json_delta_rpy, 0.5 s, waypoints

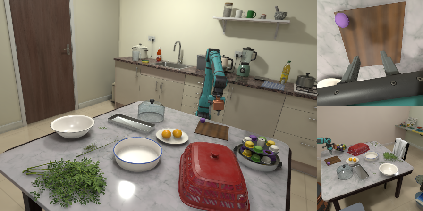R 514 243 134, 1 0 -100, -36 93 0, 48. Base. Camera 1876 662 654, -79 -51 -34, -57 82 9

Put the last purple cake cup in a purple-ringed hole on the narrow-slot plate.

{"arm": {"position": {"x": -61.0, "y": -89.8, "z": -56.4}, "rotation": {"roll": -0.2, "pitch": 0.5, "yaw": -0.4}}}
